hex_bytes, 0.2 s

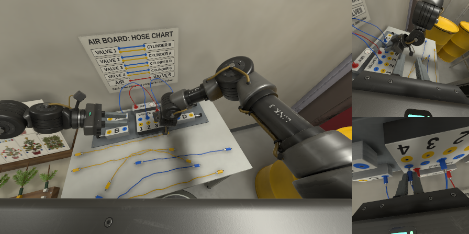R -84 566 465, -23 67 71, -95 0 -32, 14. L -206 389 285, 84 44 30, 34 -1 -94, 28. Base. Head 0 53. Camera 650, 0 80 61, 100 0 0

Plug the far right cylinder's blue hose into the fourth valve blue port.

835804825800800800FFF800800800800800800BFF800800800800800
